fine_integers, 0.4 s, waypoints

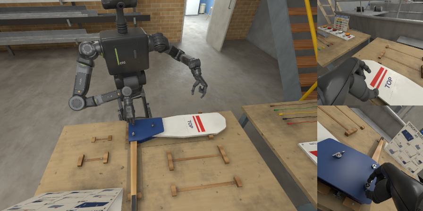R 307 -56 74, 0 2 -100, 98 -20 0, 10, tips 9 28 124, 17 63 125, 7 44 69, -10 41 61, -21 40 55. L 326 412 214, 37 -46 -81, -77 -64 1, 32, tips 15 -14 124, 15 -79 125, 6 -44 75, -10 -41 66, -21 -39 60. Base. Camera 968 -92 863, -68 23 -70, 32 95 0
30674,-5573,7444,-24260,-19798,-215,984,872,2836,12403,1706,6287,12521,657,4354,6853,-965,4083,6090,-2133,4003,5521,32643,41192,21390,24912,-11685,8024,3236,1506,-1415,12441,1511,-7939,12548,624,-4362,7452,-993,-4065,6628,-2135,-3908,5962,0,0,0

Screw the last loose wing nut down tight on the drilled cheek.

31518,-6097,11046,-21796,-22198,-520,4242,1512,804,12382,1492,8580,12515,657,4351,7377,-964,4138,6441,-2171,4002,5839,32647,41182,21391,24912,-11687,8030,3209,1558,-1415,12449,1507,-7932,12550,622,-4361,7479,-997,-4069,6644,-2073,-3912,5954,-1,22,4
